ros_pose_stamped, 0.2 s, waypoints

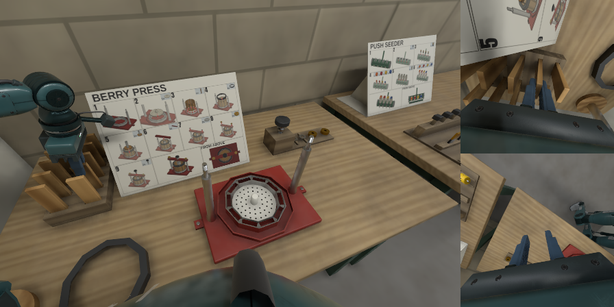R 456 -493 284, 0 0 -100, -95 31 0, 33. L 419 422 120, -9 19 -98, -91 -41 0, 9. Base. Head 5 43. Camera 112 7 491, 73 6 -68, 8 -100 0
right_pose: {position: {x: 0.4555, y: -0.4928, z: 0.2841}, orientation: {x: -0.587, y: 0.809, z: 0.003, w: 0.000}}
right_gripper: {position: 0.0327}
left_pose: {position: {x: 0.4187, y: 0.4223, z: 0.1197}, orientation: {x: -0.836, y: 0.540, z: 0.087, w: 0.055}}
left_gripper: {position: 0.0090}
base: {forward: 0.0000, left: 0.0000, turn_left: 0.000}
head: {pan: 0.080, tilt: 0.751}

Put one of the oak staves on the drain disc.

right_pose: {position: {x: 0.4555, y: -0.4929, z: 0.2841}, orientation: {x: -0.587, y: 0.809, z: 0.003, w: 0.000}}
left_pose: {position: {x: 0.4189, y: 0.4217, z: 0.1468}, orientation: {x: -0.834, y: 0.542, z: 0.086, w: 0.055}}
left_gripper: {position: 0.0000}
